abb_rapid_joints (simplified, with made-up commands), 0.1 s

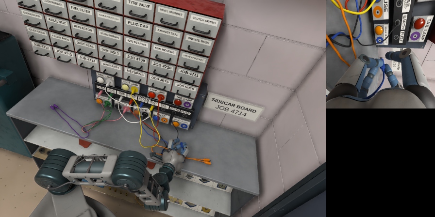R joints -49 129 61 99 -73 -11 -20, 557 -246 790, 97 -11 -19, 5 -74 67, 6, tips 0 -4 152, 31 0 157, 0 22 159, -23 0 155. Torso joints 440. Base. Camera -83 -232 1644, 70 12 -70, 30 -94 14
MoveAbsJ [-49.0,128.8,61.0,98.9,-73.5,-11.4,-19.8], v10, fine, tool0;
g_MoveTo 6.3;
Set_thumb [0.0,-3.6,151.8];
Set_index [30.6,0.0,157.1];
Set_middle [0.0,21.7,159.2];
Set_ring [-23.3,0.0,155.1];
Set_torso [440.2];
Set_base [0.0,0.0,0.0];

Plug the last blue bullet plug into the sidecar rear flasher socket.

MoveAbsJ [-40.4,124.2,50.5,108.5,-69.8,-8.7,-9.8], v500, fine, tool0;
g_MoveTo 0.0;
Set_thumb [0.0,12.6,140.5];
Set_index [30.8,0.0,157.1];
Set_middle [0.0,-8.0,142.0];
Set_ring [-23.8,0.0,155.2];
Set_base [0.1,0.0,0.0];
